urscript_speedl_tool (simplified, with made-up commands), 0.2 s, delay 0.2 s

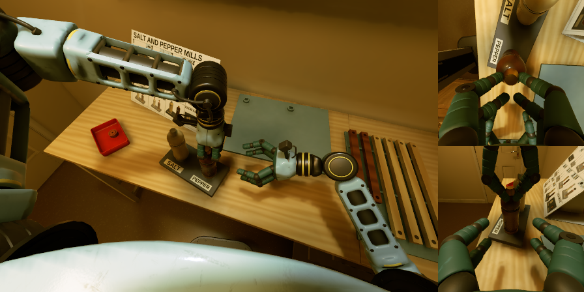R 78 449 230, -90 38 24, 26 0 97, 65, tips 19 -41 131, 19 41 131, -19 40 131, -19 -41 131. L -18 427 255, 0 100 0, 23 0 97, 19, tips 18 18 131, 19 -18 131, -19 -10 129, -19 12 129. Base. Camera 607, 0 84 54, 100 0 0

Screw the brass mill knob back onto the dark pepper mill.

right: speedl(in_tool([0.000, 0.000, 0.000, 0.00, 0.00, 0.00]), a=5)
right: rq_move(105)
right: set_thumb([0.000, 0.000, 0.000])
right: set_index([0.000, 0.000, 0.000])
right: set_middle([0.000, 0.000, 0.000])
right: set_ring([0.000, 0.000, 0.000])
left: speedl(in_tool([0.008, -0.041, 0.000, 0.00, 0.00, 2.15]), a=5)
left: rq_move(245)
left: set_thumb([-0.002, 0.006, 0.002])
left: set_index([0.000, 0.000, 0.000])
left: set_middle([0.000, -0.008, 0.002])
left: set_ring([0.000, 0.008, 0.002])
set_base([0.000, 0.000, 0.00])
